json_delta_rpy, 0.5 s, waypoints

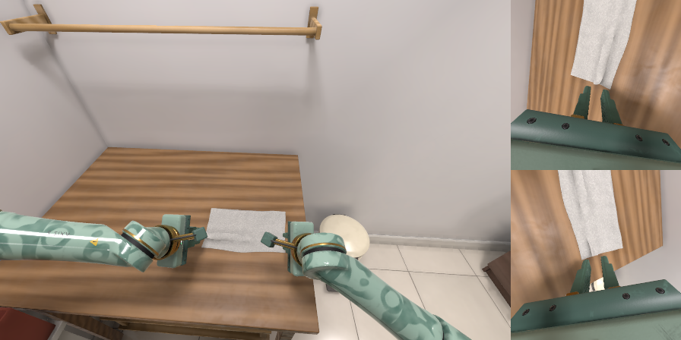R 444 -87 113, 58 16 -80, 81 -4 58, 20. L 460 163 118, 56 -24 -80, -81 4 -58, 20. Base. Head 0 43. Camera 153 0 648, 73 0 -68, 0 -100 0

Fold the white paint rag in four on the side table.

{"right": {"position": {"x": -0.4, "y": -3.0, "z": 7.7}, "rotation": {"roll": 0.2, "pitch": 1.4, "yaw": 0.0}}, "left": {"position": {"x": -1.4, "y": 3.0, "z": 7.7}, "rotation": {"roll": 0.5, "pitch": 1.4, "yaw": 0.0}}, "base": {"forward": 0.0, "left": 0.1, "turn_left": 0.0}}
